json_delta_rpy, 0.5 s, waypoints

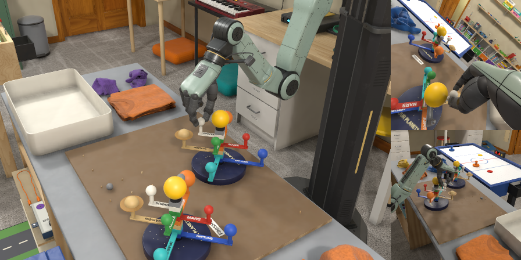R 518 264 942, 0 0 -100, 84 55 0, 9, tips 20 38 148, 21 77 150, 8 54 75, -14 51 67. Base. Camera 691 1274 1543, -13 -84 -53, -99 16 0

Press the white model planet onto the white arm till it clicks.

{"arm": {"position": {"x": -0.1, "y": 0.1, "z": -4.8}, "grip": 0.00, "thumb": {"thumb_x": 3.0, "thumb_y": 25.6, "thumb_z": -8.5}, "index": {"index_x": 4.5, "index_y": -24.6, "index_z": -8.5}, "middle": {"middle_x": 0.0, "middle_y": -1.0, "middle_z": 2.0}, "ring": {"ring_x": 0.0, "ring_y": -0.8, "ring_z": 0.6}}, "base": {"forward": 0.1, "left": 0.0, "turn_left": 0.0}}
